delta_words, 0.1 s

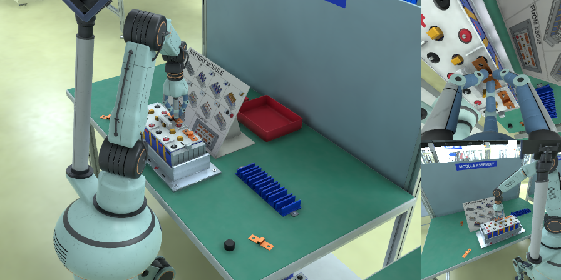R -125 996 1651, -1 100 0, 90 1 -43, 11, tips 0 -14 147, 10 6 146, -12 7 147. Base. Camera 1153, 0 56 83, 100 0 0

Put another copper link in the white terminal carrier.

R down 6 near 1 tipaway 0 close 11t500505498i498499499m506495497 B500500500
